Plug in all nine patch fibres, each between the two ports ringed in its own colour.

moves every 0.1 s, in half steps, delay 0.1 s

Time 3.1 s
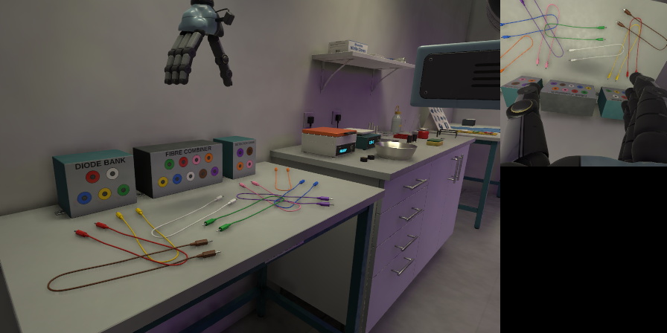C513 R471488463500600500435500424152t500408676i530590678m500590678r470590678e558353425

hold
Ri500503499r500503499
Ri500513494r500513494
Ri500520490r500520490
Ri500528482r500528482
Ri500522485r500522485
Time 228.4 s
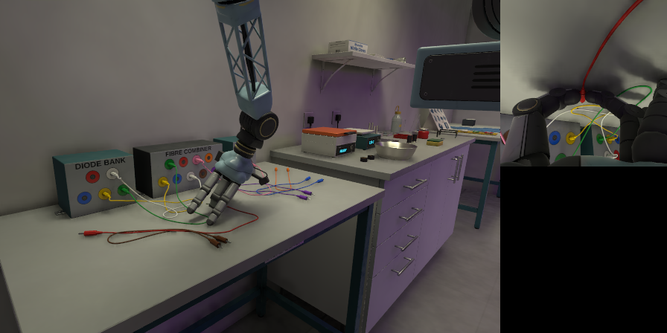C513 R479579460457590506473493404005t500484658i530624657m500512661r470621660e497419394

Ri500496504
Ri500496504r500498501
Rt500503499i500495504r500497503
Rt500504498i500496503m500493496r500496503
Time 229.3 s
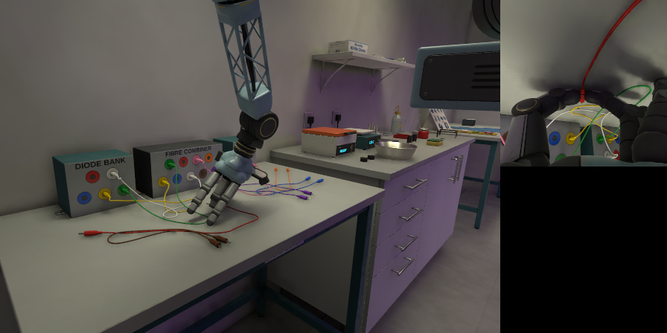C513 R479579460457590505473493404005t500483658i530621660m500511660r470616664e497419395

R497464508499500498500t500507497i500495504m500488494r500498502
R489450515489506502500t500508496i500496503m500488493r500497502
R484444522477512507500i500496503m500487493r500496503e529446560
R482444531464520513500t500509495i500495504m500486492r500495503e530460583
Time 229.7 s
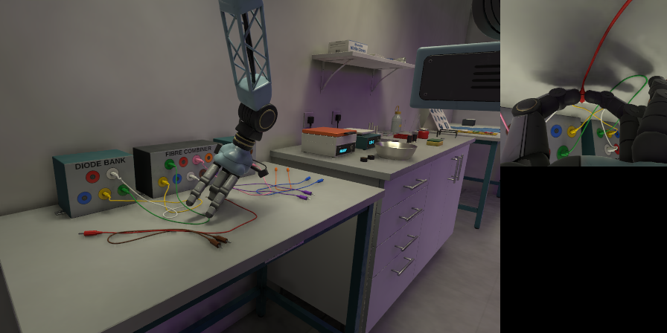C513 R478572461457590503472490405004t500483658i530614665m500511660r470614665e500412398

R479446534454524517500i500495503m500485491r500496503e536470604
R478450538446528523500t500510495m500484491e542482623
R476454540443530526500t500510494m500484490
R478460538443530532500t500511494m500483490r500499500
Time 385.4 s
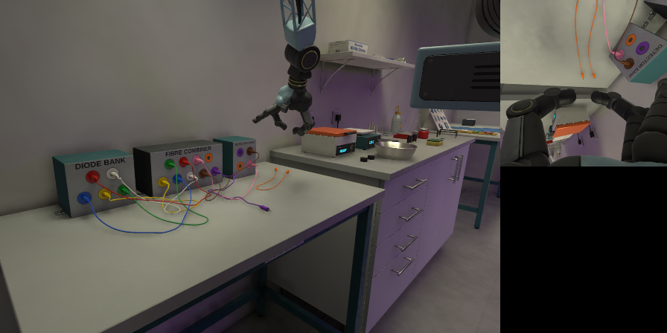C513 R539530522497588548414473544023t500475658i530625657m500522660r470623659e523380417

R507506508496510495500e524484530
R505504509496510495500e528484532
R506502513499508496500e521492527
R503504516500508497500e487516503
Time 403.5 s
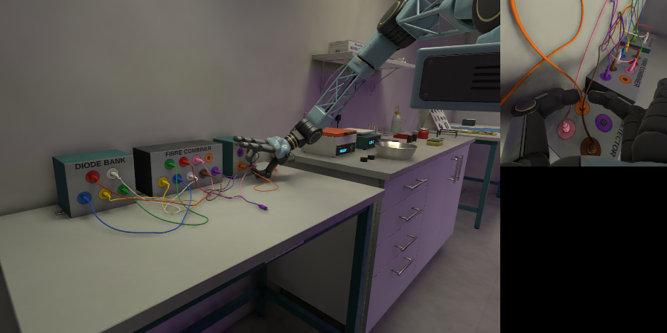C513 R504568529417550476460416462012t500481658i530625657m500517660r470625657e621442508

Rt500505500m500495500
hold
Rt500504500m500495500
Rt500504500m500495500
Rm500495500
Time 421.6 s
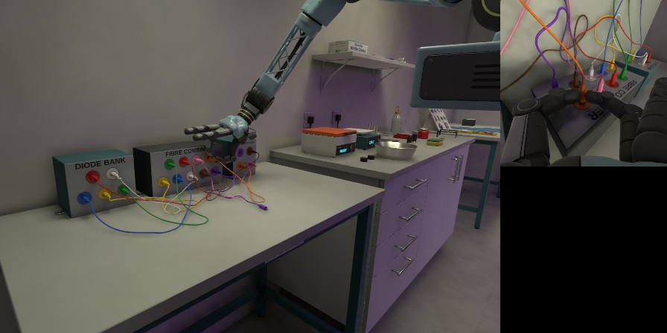C513 R471554509440573467447433448006t500482660i530623659m500512661r470626656e573413493

R526500475506514513500t500498499
R517502483508516515500t500501499e590522533
R512502487508516515500t500502499e595538536
R512502487508516515500i500502498e609558540
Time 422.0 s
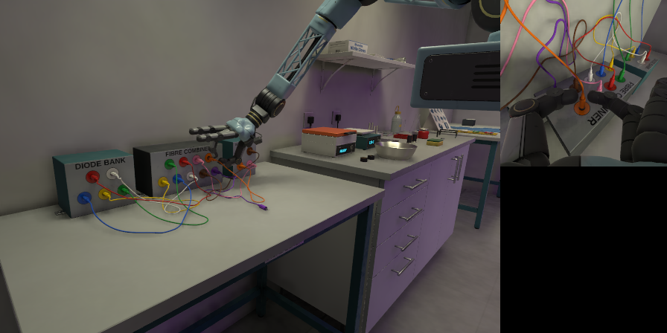C513 R475554505432569476448431450014t500479659i530623659m500516660r470625656e588415498

R512498489505512512500e590552530
R507500496502506506500e547530514
Ri500503497
hold
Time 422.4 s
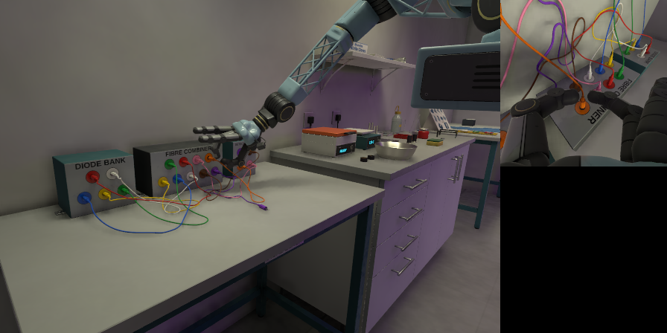C513 R477554503426565485448430451012t500481658i530622659m500517661r470625657e604423504

Ri500502498m500499500
Rt500504500m500495500
Rt500505500m500494500
Rt500505500
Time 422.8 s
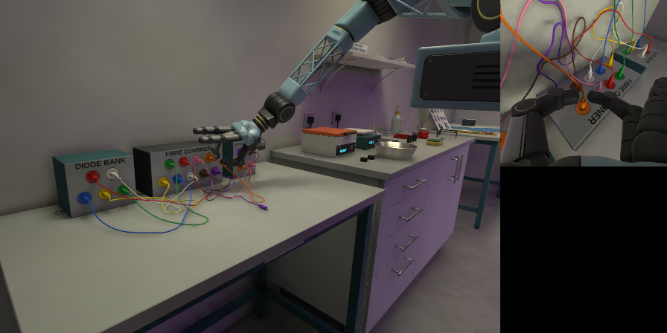C513 R476554503425565485449430451011t500481658i530622660m500516661r470625657e604423504

Rt500504500m500494500
Rt500504500m500495500
Rt500504500
R497498503t500504500
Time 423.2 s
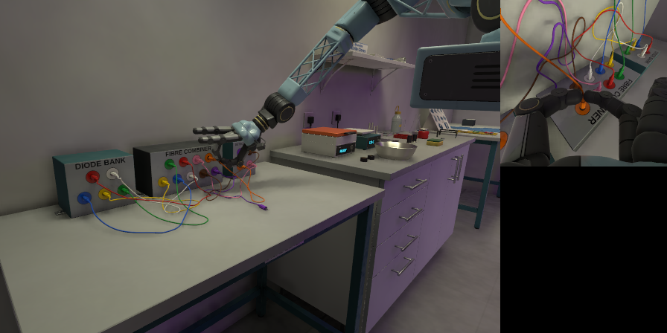C513 R476554503425565485449429451000t500486658i530622660m500509661r470625657e604423504

R494498505t500500499m500498498
R489500509t500501498i500501499m500495497r500497503
R485502513t500506495i500499501m500487492r500495504
R483500517t500514491i500497502m500476484r500494506
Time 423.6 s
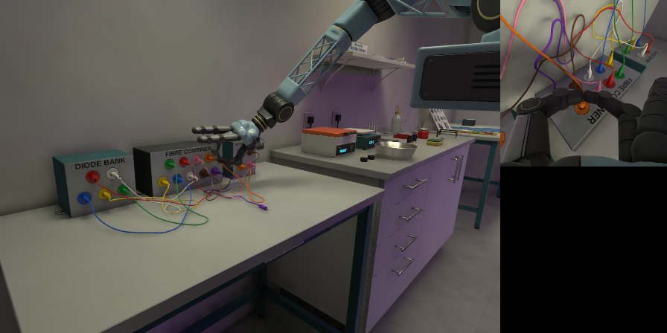C513 R475554504425565484449429451000t500488658i530621660m500508660r470625657e602423503

R483500520t500520486i500495504m500468473r500493506
R486500515i500492506r500492506
Rt500520487i500492506m500468474r500492506
Ri500492506r500492506
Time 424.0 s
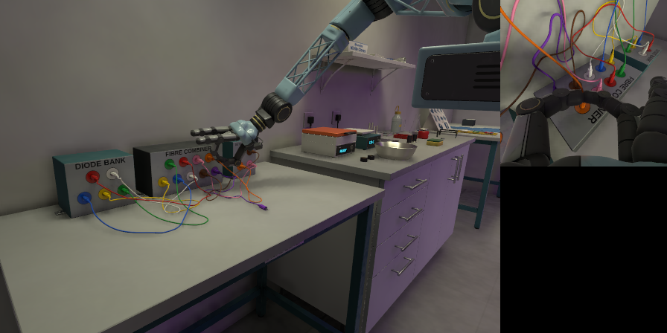C513 R474555505426565484449429451000t500489656i530616664m500506659r470617664e599422503

Ri500492505r500492505
Ri500494504r500492505
R491500508t500515490i500499501m500474479r500497501
R498500501t500503497i500510493m500492492r500509494
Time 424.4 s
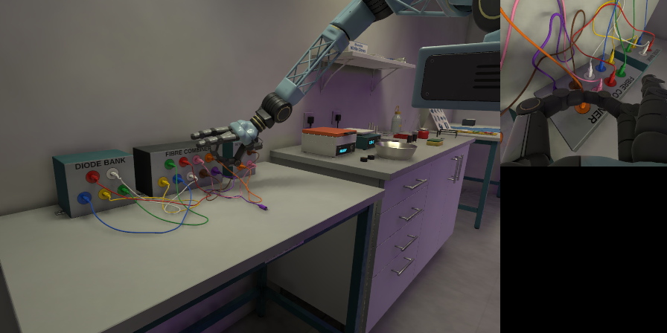C513 R474555505425565485449429451000t500489656i530606671m500506659r470606671e600422503

R503498500t500490502i500511492m500510499r500515489
R507496502t500487503i500509493m500516501r500516489
R515488502t500485502i500509492m500518501r500512490
R524478503t500492501i500509492m500510502r500507494
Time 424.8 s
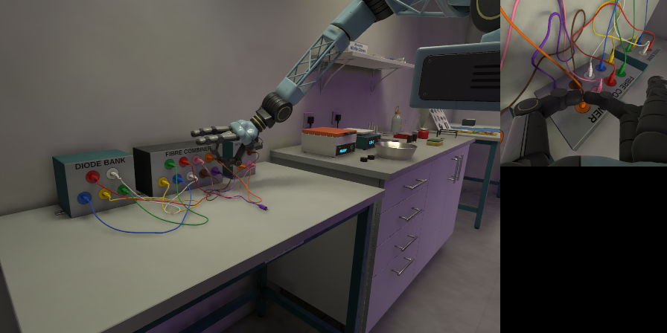C513 R475554505425565485448430451006t500483657i530616664m500513658r470618663e601422503

R531470499t500497500i500507494
R536468487e543470494
R531476478502504499500m500499500e562500504
R526490475502510499500e580530512
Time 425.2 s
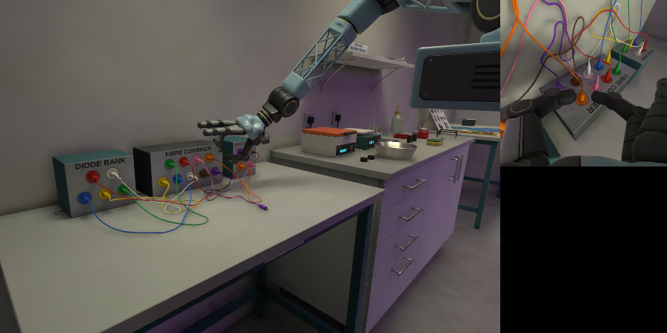C513 R481549504425565485448430451024t500476658i530624657m500523660r470624657e607417502

R522500473502514499500
R517502474500516497500
R515500481500516497500
R511500485503518497500e592622507
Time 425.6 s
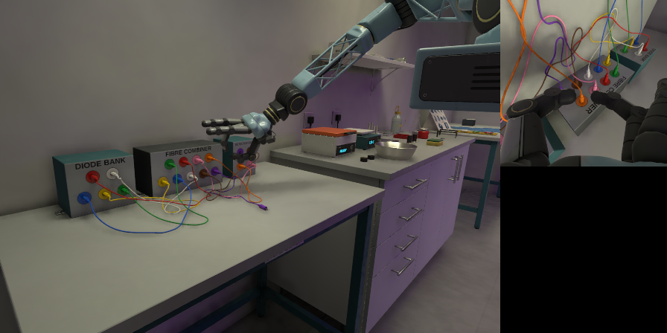C513 R485548499426567493443431455023t500476658i530625657m500522660r470624657e627429505

R509502486503518497500
R508500488503518497500
R508500488503518497500e534574497
R508502485502518499500
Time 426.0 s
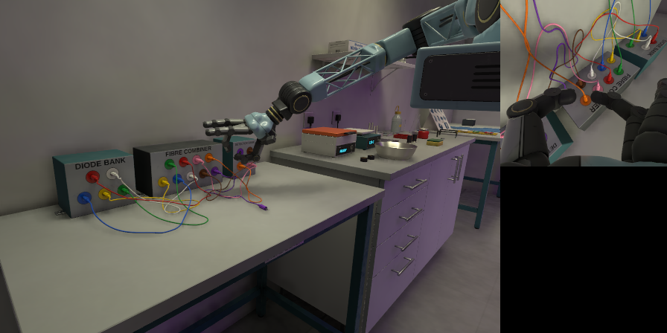C513 R488548497427569503436434462023t500476658i530625657m500522660r470624657e641451506

R508504485503520497500e513550497
R511506479503530495500e492542499
R513508472503542492500e470530505
R515510466504552489500e441518512
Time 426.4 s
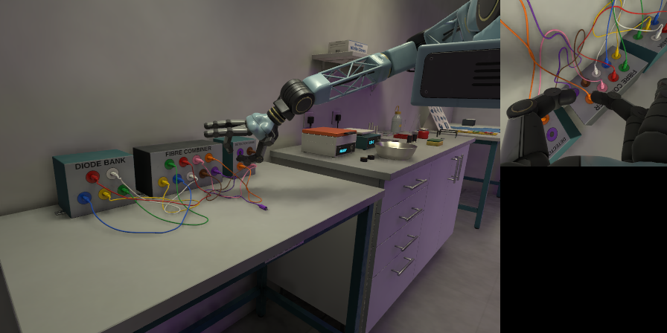C513 R490548494430570513430435470023t500476658i530625657m500522660r470624657e644461505

R515508466502556487500e401488515
R513512467504560486500e369464517
R513514467502562485500e359474512
R513514467500564484500e364508503
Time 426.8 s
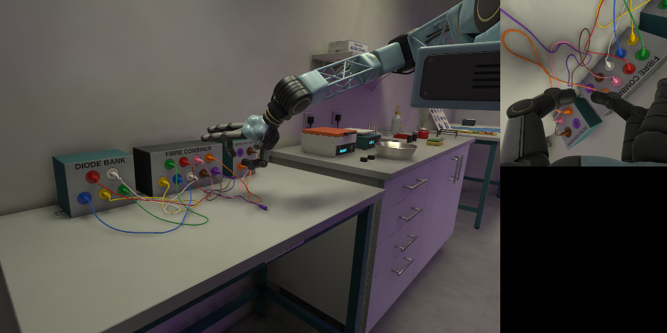C513 R494551488448575541419442502023t500476658i530625657m500522660r470625657e627461508

R516514467497566484500e371534493
R516516464495572483500e373554486
R517518461494574481500e368532480
R517520461491576481500e365486477
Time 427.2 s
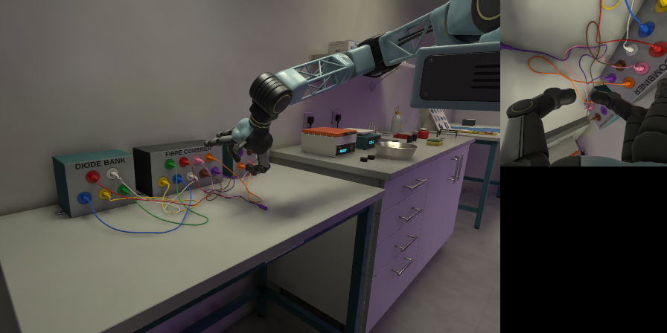C513 R498553482479580556424450542023t500476658i530625657m500522660r470625657e603467507

R518518466491576484500e374448475
R516518467488576486500
R516518470485576489500
R516520473482576492500
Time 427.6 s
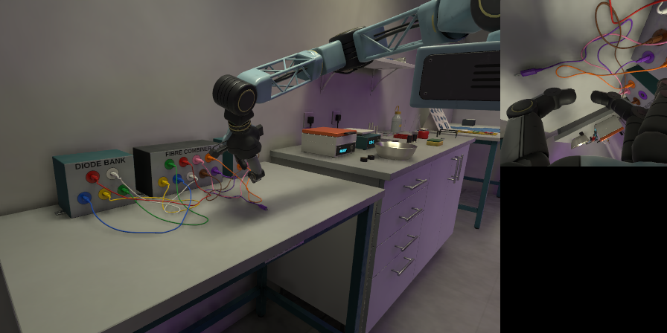C513 R502557474517584552453461579023t500476658i530624657m500522660r470625657e580464503

R516518476483576493500e441406485
R516518476483576496500e458406492
R516514478482586500500e496458501
R517518480479584503500e544530514
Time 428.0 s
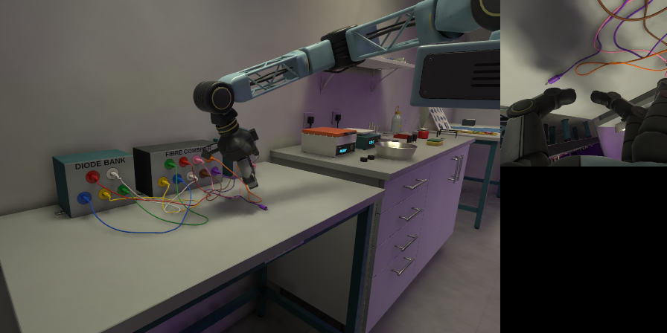C513 R506561468541587527498471596023t500476658i530624657m500522660r470625657e573460501

R519520486480578504500e567556518
R518522481483578507500e581554519
R515522481484574509500e587550517
R517524485487564509500e586548513
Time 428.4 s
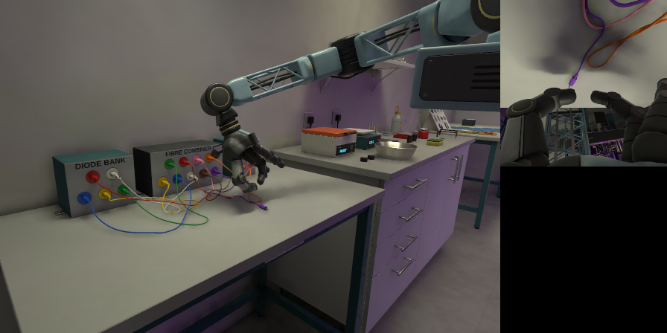C513 R509565463543590489554484583023t500476658i530624657m500522660r470625657e585468504

R512526487491550508500e573544508
R508530488495530507500e548532503
R506530492497514503500e524522500
R503524497e509518498
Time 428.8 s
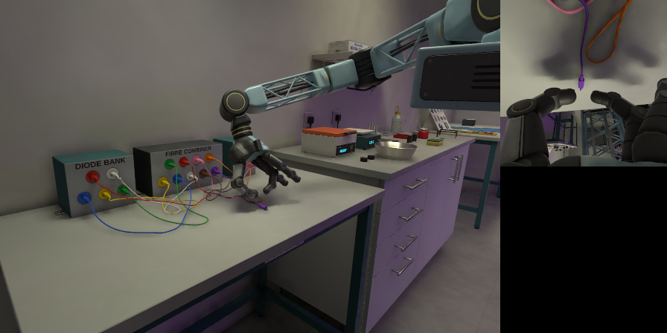C513 R512571460530590470581492558023t500476658i530624657m500522660r470625657e599476506

R502518499
hold
R500502500501500502500
hold
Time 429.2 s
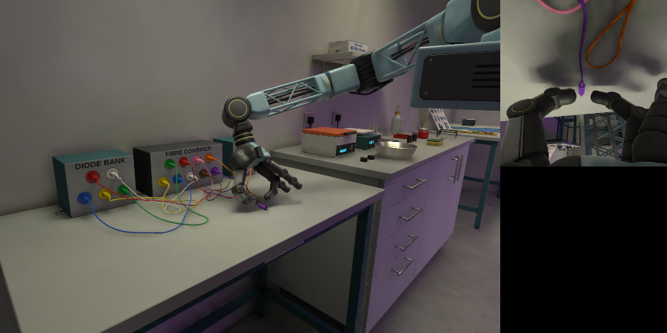C513 R512575460530590468582493557023t500476658i530624657m500522660r470625657e600479505

hold
R502506499
R503512497
R503516497
